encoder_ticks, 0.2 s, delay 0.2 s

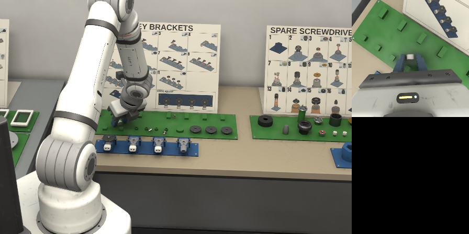R joints -27 40 117 83 26 -132, 495 332 16, 8 53 -85, 99 -15 0, 30. Torso joints 480. Base. Camera -545 -913 1024, 62 59 -52, 70 -71 2
1738,2499,3375,2994,2341,545,30,480,0,0,2048

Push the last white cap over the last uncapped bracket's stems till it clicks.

1735,2476,3374,2938,2339,609,30,480,0,0,2048
